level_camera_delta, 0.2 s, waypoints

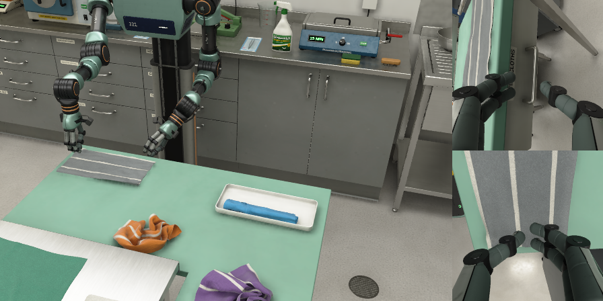R -540 967 1491, 2 100 -6, -26 -5 -96, 6, tips 0 -12 145, 12 11 147, -12 11 147. L -289 1053 1588, -60 60 -53, 18 74 64, 32, tips 0 25 145, 12 -24 147, -12 -24 147. Base. Camera 1884, 1 55 84, 100 -1 0

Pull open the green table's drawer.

R500500500500500500501t500500500i500500500m500500500 L500513503496499500499t500500500i500500500m500500500 B500500500
